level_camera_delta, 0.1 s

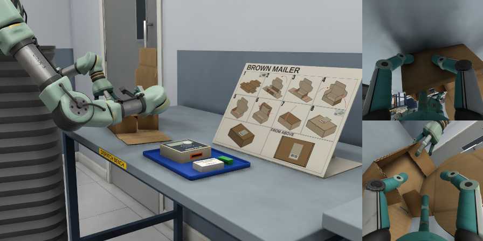R -170 227 1387, -38 24 90, 80 -40 44, 70, tips 0 -43 146, 43 25 147, -28 24 145. L -303 284 1586, 37 90 -25, 64 -5 77, 51, tips 0 31 145, 27 -14 145, -35 -18 146. Base. Camera 1125, 0 20 98, 100 0 0

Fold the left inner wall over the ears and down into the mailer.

R499515498500500498513t500493500i500500500m485501502 L500502502506499499482t500493499i490504498m512505498 B500500500
